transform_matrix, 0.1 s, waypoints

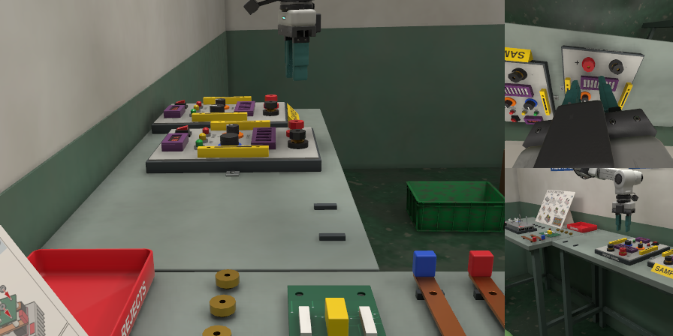R 611 -285 156, 0 0 -100, -21 98 0, 36. Base. Camera 734 823 310, -3 -95 -30, -100 3 -3
matrix: -0.979 -0.206 0.000 0.611 -0.206 0.979 0.001 -0.285 0.000 0.000 -1.000 0.156; gripper: 0.036
base: 0.000 0.000 0.000

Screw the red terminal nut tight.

matrix: -0.976 -0.217 -0.003 0.611 -0.217 0.976 0.003 -0.285 0.002 0.003 -1.000 0.164
